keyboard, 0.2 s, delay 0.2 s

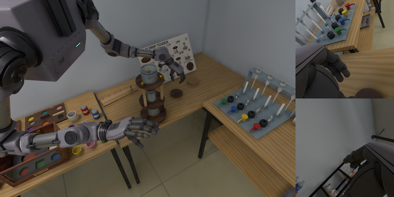R -51 521 354, 83 49 -26, 53 -84 9, 96, tips 15 -12 123, 26 105 124, 5 106 125, -16 106 122, -40 102 103. L 133 779 983, 0 100 0, -90 0 43, 36, tips 15 -21 124, 23 -72 125, 5 -73 125, -11 -40 66, -27 -37 59. Base. Camera 925, -7 69 72, 100 10 0

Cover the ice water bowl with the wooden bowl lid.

L> f18 w5 q1
